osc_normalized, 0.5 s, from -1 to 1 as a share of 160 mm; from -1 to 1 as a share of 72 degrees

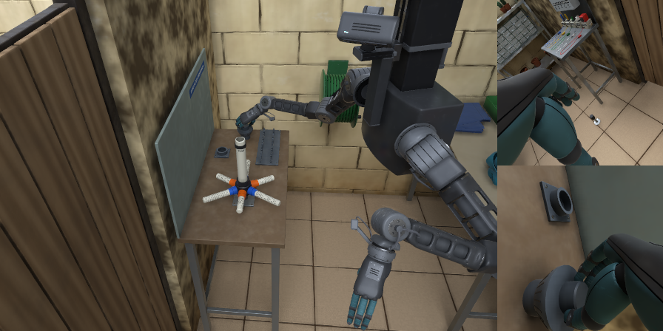R 427 -787 880, 12 -53 -84, 97 23 0, 39, tips 15 18 124, 21 71 125, 4 72 125, -12 68 121. L 345 529 1163, 5 1 -100, -60 -80 -3, 96, tips 15 12 123, 21 -106 124, 4 -106 125, -13 -107 122. Base. Camera 679 1019 2054, -11 -77 -62, -98 18 -4

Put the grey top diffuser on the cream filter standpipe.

[0.003, 0.014, 0.095, 0.000, 0.000, 0.004, 0.54, 0.007, 0.065, -0.017, 0.001, -0.042, -0.005, -0.001, -0.028, -0.004, 0.000, 0.000, 0.000, 0.000, 0.000, 0.000, 0.000, 0.000, 0.000, -1.00, 0.000, 0.000, 0.000, 0.000, 0.000, 0.000, 0.000, 0.000, 0.000, 0.000, 0.000, 0.000, 0.000, 0.000, 0.000]
